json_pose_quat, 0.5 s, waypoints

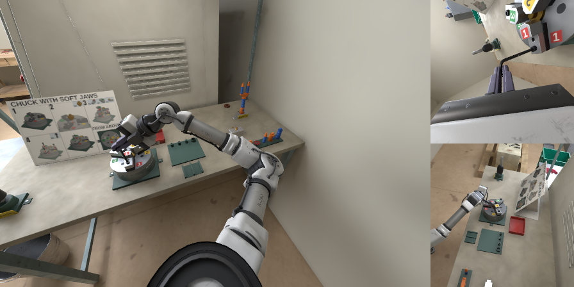R 663 262 206, -5 87 -49, -2 -50 -87, 5. Base. Camera 252 -14 547, 73 -12 -67, -16 -99 0
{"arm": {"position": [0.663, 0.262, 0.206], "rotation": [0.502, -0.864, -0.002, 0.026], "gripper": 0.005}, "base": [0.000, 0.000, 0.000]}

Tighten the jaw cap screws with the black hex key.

{"arm": {"position": [0.656, 0.260, 0.203], "rotation": [0.502, -0.864, -0.018, -0.002], "gripper": 0.000}}
